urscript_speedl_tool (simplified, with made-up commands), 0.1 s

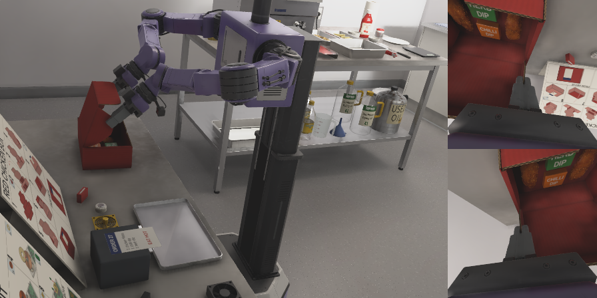R -333 602 1521, -70 67 -23, 32 0 -95, 2. L -266 604 1322, -70 68 -24, 32 0 -95, 3. Base. Camera 1603, 6 44 90, 99 -13 0

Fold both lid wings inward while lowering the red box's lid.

right: speedl(in_tool([0.105, -0.003, -0.004, -0.01, -0.91, 0.03]), a=5)
right: rq_move(255)
left: speedl(in_tool([0.104, 0.003, -0.003, 0.04, -0.94, -0.02]), a=5)
left: rq_move(255)
set_base([0.000, 0.000, 0.00])
